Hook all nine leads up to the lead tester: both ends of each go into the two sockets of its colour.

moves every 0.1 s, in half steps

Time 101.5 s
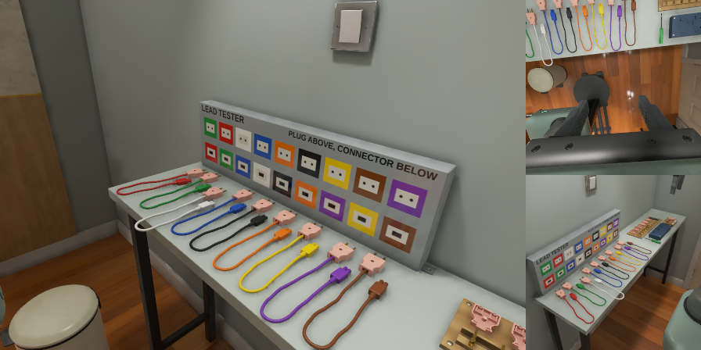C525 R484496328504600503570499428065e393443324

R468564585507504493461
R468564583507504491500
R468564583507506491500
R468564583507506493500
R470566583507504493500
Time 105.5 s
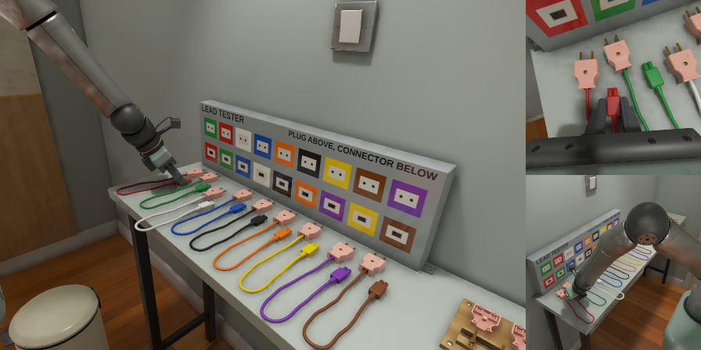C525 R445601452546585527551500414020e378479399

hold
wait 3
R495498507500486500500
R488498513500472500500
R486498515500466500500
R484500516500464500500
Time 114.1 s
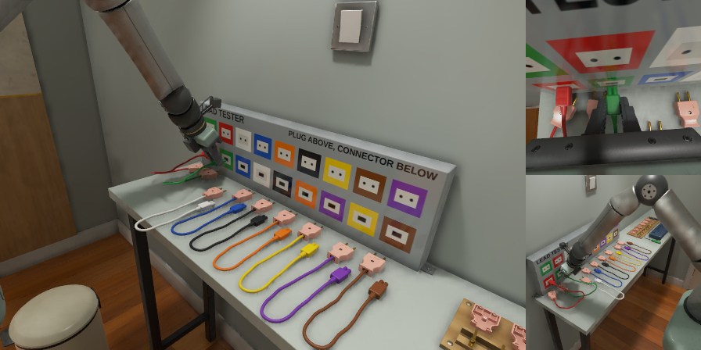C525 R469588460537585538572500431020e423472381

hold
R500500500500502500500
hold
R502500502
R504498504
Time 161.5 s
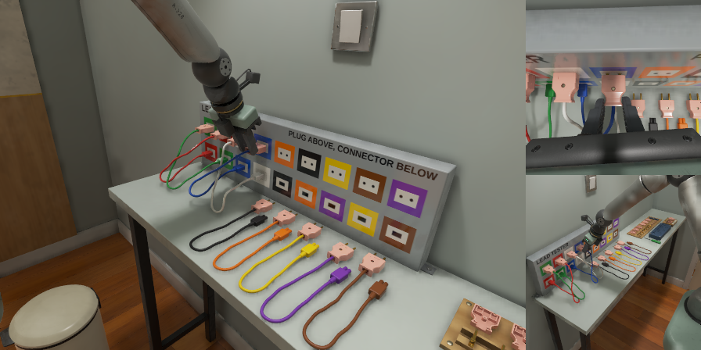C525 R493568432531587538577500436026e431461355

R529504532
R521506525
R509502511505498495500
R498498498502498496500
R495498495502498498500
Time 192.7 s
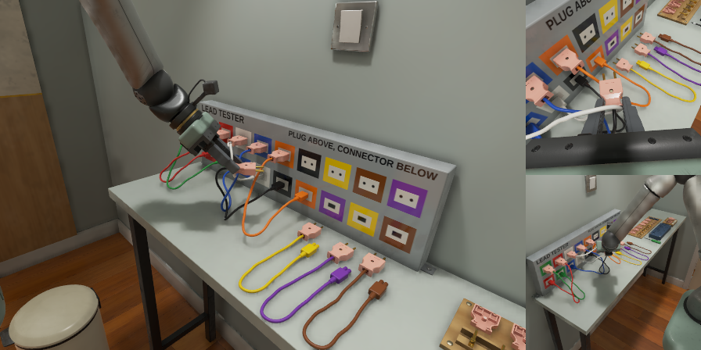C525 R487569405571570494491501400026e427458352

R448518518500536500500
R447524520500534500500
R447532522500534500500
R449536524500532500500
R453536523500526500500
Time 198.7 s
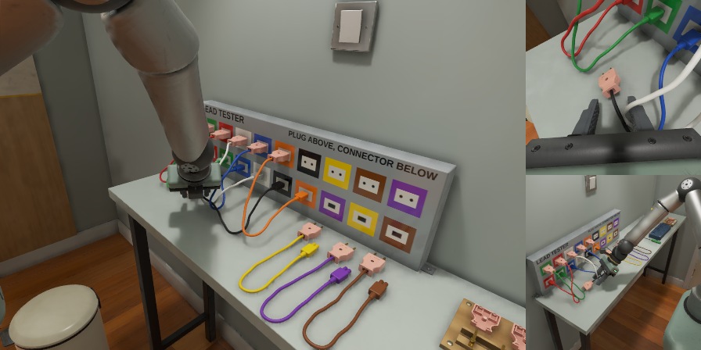C525 R460594423484575564597500523042e464487322

R498454496473492493500
R502454498473492493500
R502470500483496494500
R502488500
hold
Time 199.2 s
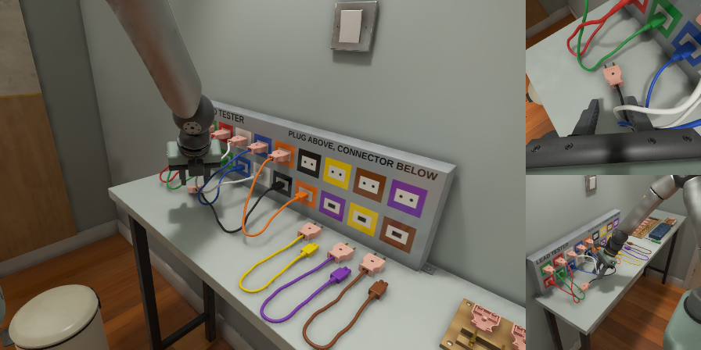C525 R460586422486585551596500527042e445466340

hold
hold
hold
R504486484494498499500e468478516
R508470469488494497500e441460525
R508460469485492494500e433458526
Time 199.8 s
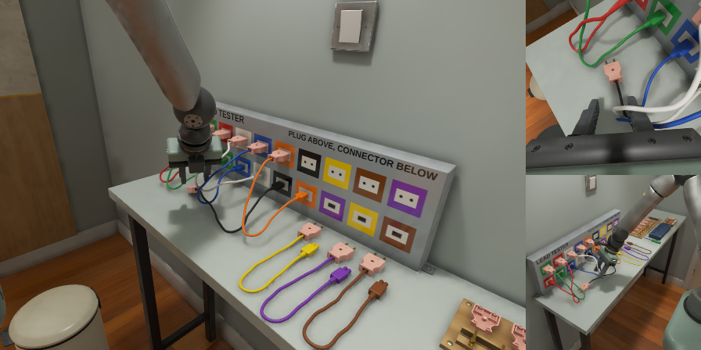C525 R461584420486586549596500528042e438462343

R508460469482490496500e434464529
R505460474479488493500e436470531
R506462481479490491500e444478528
R503478488486494496500e468488516
hold
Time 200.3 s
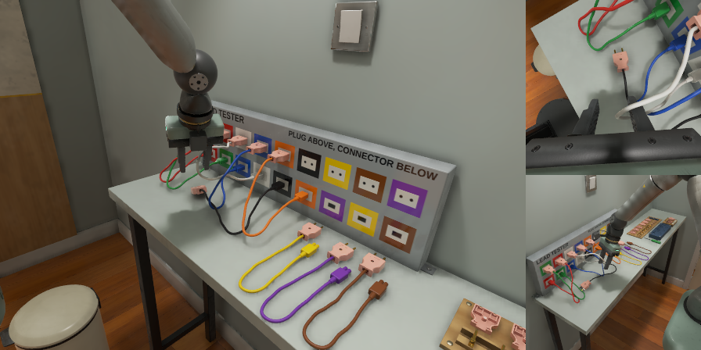C525 R463574413487594532593500537042e424455349

R502500500
hold
R500496500498500498500
R505474491489498495500e466488512
R510450485477496489500e445484522
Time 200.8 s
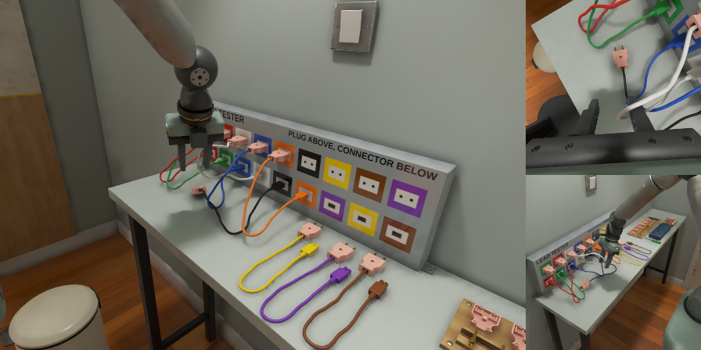C525 R463572412488595529593500537042e421454351

R506446501477494487500e442486530
R500454520481492488496e445494540
R491474545489490489500e454504549
R482498566499490490500e468512551
R488530565503494494500e483522556
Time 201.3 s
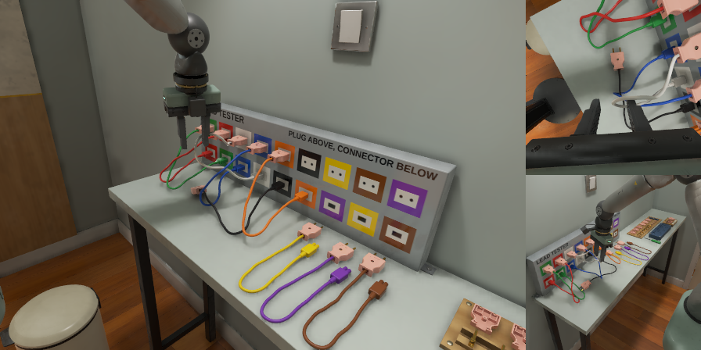C525 R462562420498599515589496545038e408453362

R494556550502496496500e495532564
R502568534e499536562
R502570520e501536559
R503568512e502536553
R501564510
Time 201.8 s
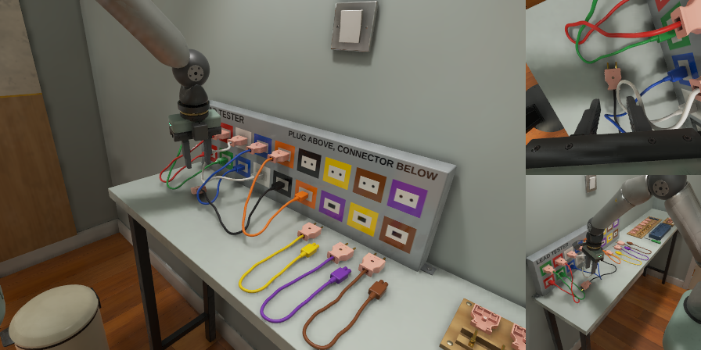C525 R462580429499599515588494547038e407463379

R501540506
R502514502
hold
hold
R480510498507504511500
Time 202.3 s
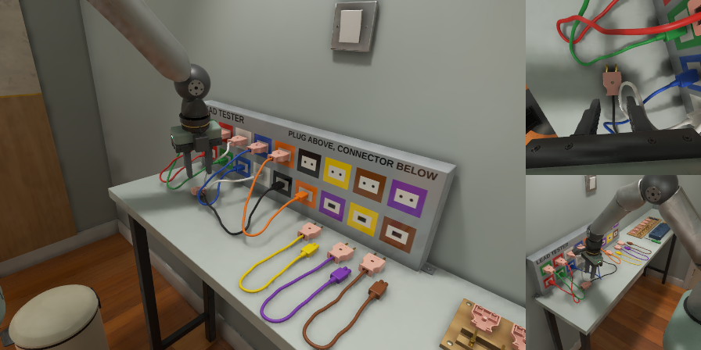C525 R462585430499599516588494547038e408466381

R462520498512508519500
R470530502508506515500
R481536508
R491524507
R498508502
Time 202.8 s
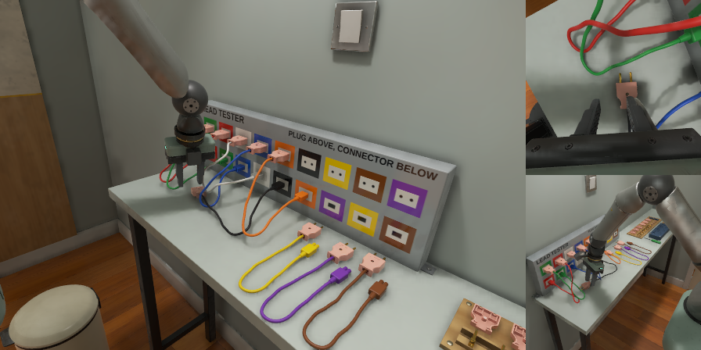C525 R455592431490597521590500543038e413468382

R500500500502500500500
hold
hold
R500514504
R503528506
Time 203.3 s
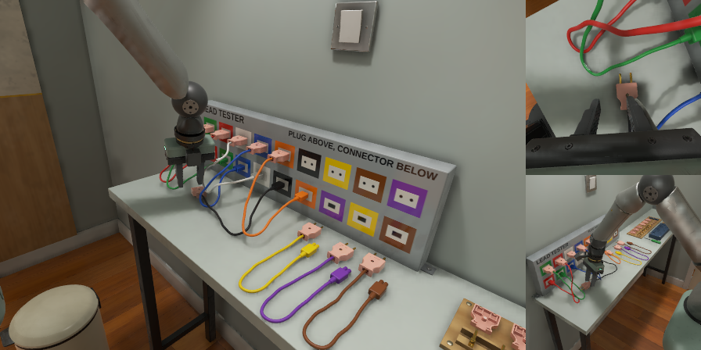C525 R455593431490597522590500543038e414468382

R515522508
R525508509500500500506
R527504507506502503500
R524508505511504505500
R516506502510502503500
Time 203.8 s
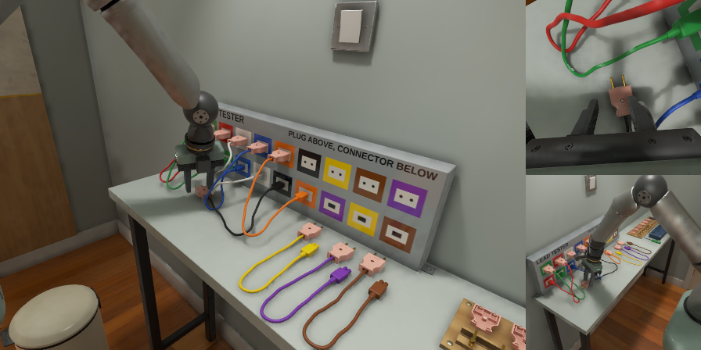C525 R461597433488596526591500542044e420472383

hold
hold
hold
R500498500
R500496500500500502500
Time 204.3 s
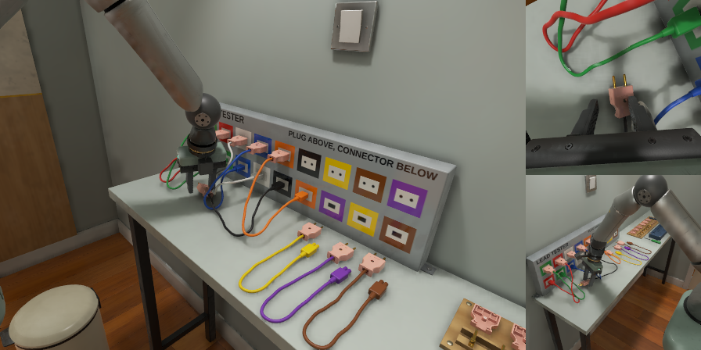C525 R461597433488595528591499542044e421472382

R506498503
R513502506
R514506504
R508510499
hold
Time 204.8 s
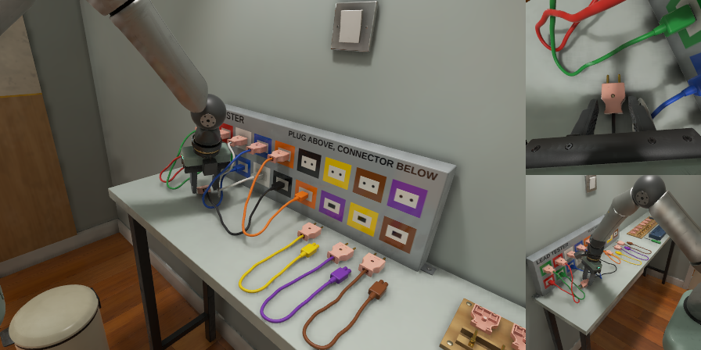C525 R464597434487595528591500542044e422474383

hold
hold
R502498498497502492500
R502496496494504483500
R501496494492506481500
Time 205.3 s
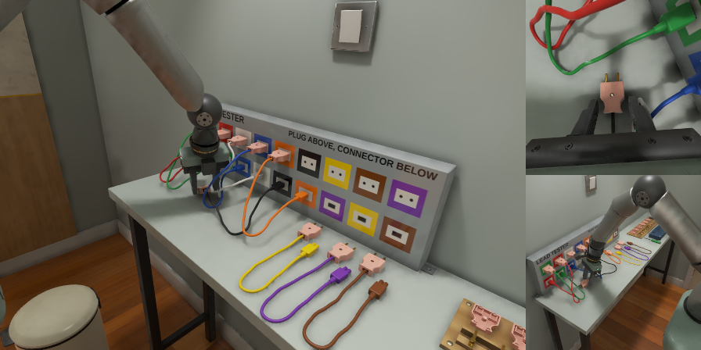C525 R464598433492596526591497541044e419473384

R503496494492506483500
R502496498495504489500
hold
hold
R500500500500500500460
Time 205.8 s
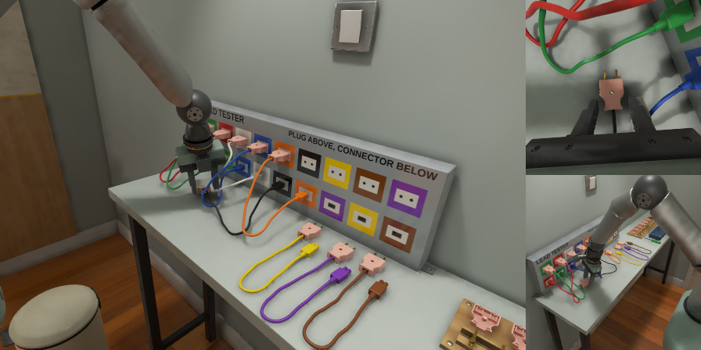C525 R464597433502597522592489538044e414472386

R500500500500500500460
R500500500500500500464
hold
hold
hold
R484492478505504511500
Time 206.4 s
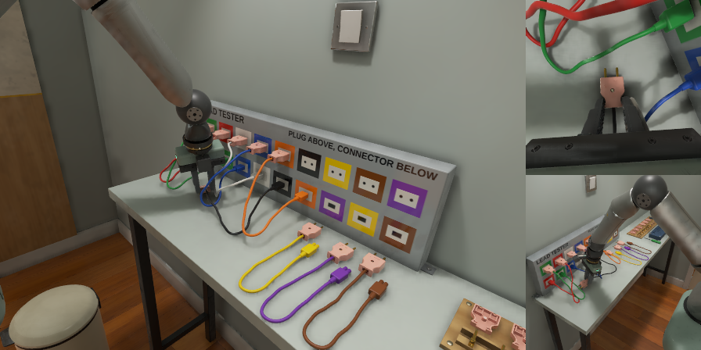C525 R464597432502597522592490537026e414472386

R471480458510510519500e524468450
R473472453512518518500e519460442
R478468461513526512500e504462446
R483468470511530507500e494464451
R489470475512532503500
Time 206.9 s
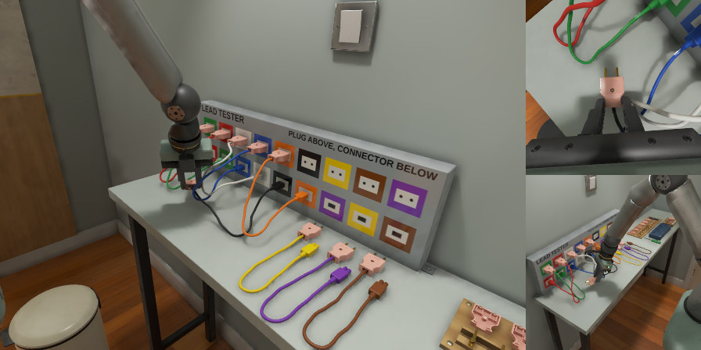C525 R458590422496594533598498518025e416462372

R495470475512534501500
R497468475512534501500
R499468474510532501500
R503468474510534499500
R509468473508534499500
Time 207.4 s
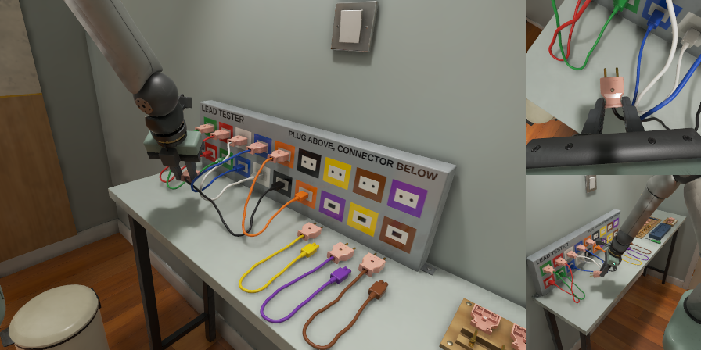C525 R458580415510589544598498483025e412454359

R516466470508534499500
R520466470508534497500
R524466469506534497500
R532466465506534497500
R543466463506534497500
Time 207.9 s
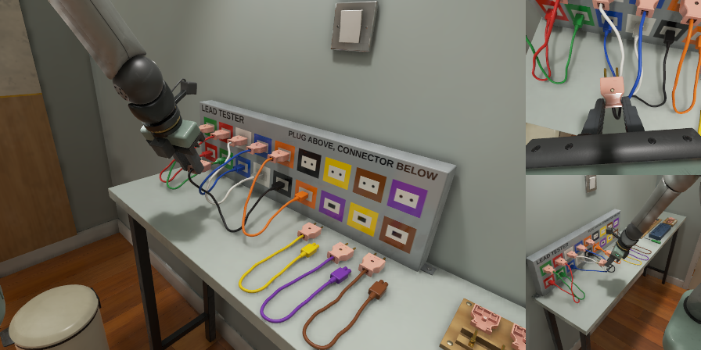C525 R465570406527586544588498452025e406448349

R563470459506530497500
R580476457504526498500
R592482456502520498500
R593486461502514498500
R594492469502512498500
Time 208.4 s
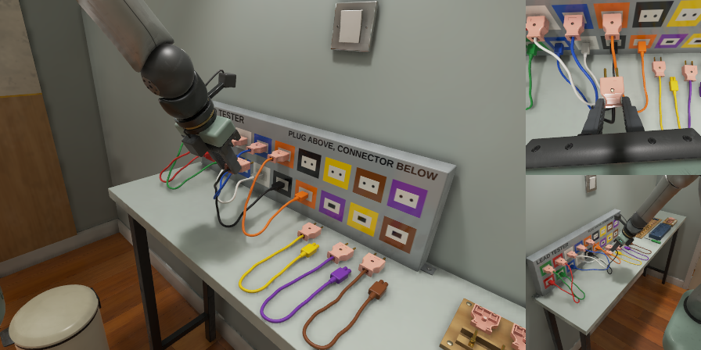C525 R486565396536584542577499436025e409449347

R593496481500510498500
R585502500
R577508517
R569512528
R563512533
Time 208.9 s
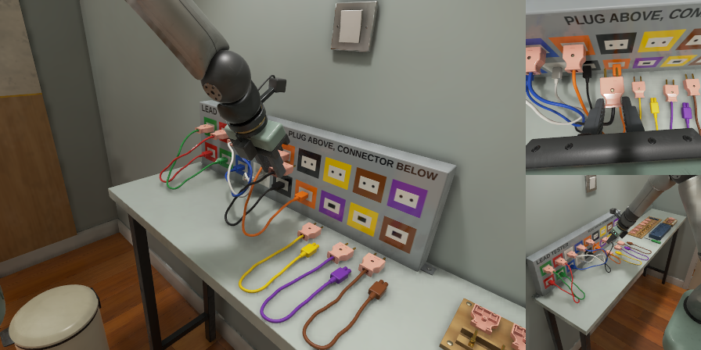C525 R508566397538583540574499433025e421456357

R551508532
R537504526
R520500516
hold
hold
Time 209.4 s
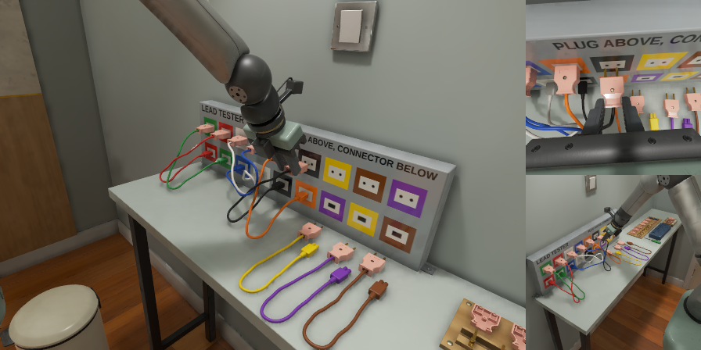C525 R517568403538583540574498433025e426462363

hold
R502500500500502500500
R506500503500504500500
R511500507
R515500514
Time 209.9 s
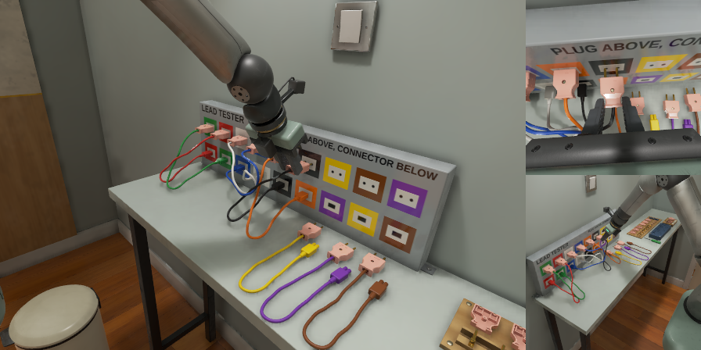C525 R518568404539583539572498431025e426462364

R520500518
R523502527502500498500
R526504535504500496500
R526504535505500495500
R528504537
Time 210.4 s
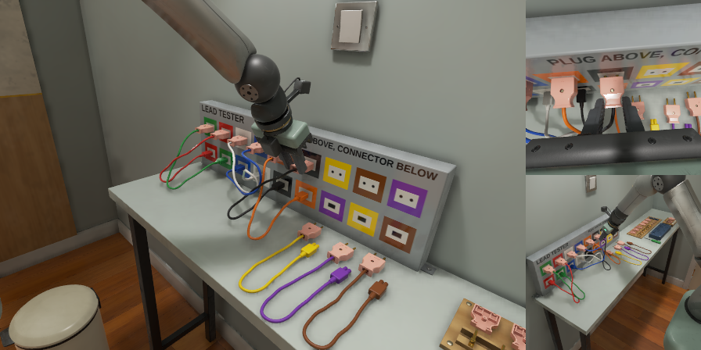C525 R520568406538584538572499431026e428465367

R524504533
R514500518505500495500
R504498504502500496500e502490482
R502498502e502492484
hold
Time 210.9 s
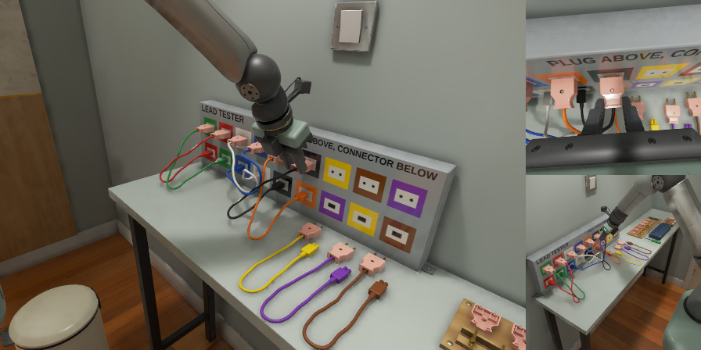C525 R521568406538584538572499431026e428465366

R502498504
hold
R502496504500500498500
R502496504498500504500
R502494504493500505500
R507498511
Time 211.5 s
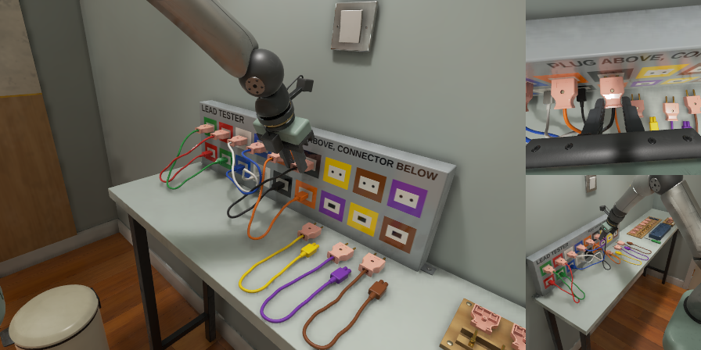C525 R520567406536587535572498430026e427466369

R516502522
R523506531502500496500
R530508540505500495500
R528506539
R524504533
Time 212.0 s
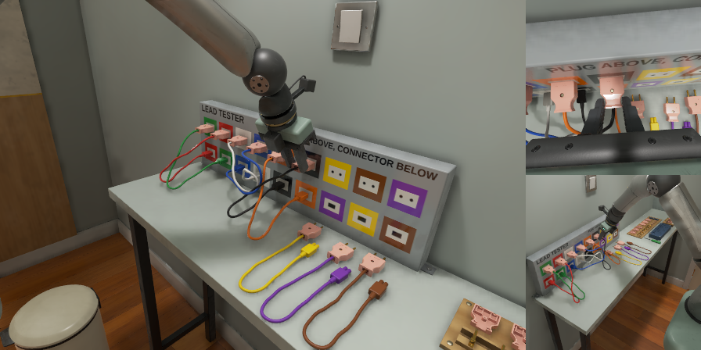C525 R521568407535587534572499430026e427468371

R505506505500500502500 B500500500
hold
R505506505500500500500
hold
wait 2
R504504504
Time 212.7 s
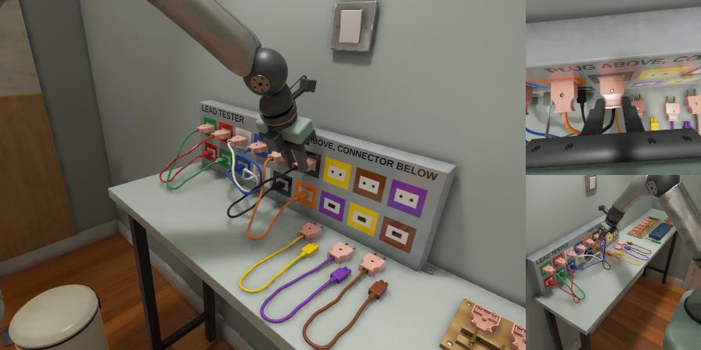C525 R521568407534587534572499430026e427467371

R502504502
R500502502
R500502502500500500512
hold
R498498498
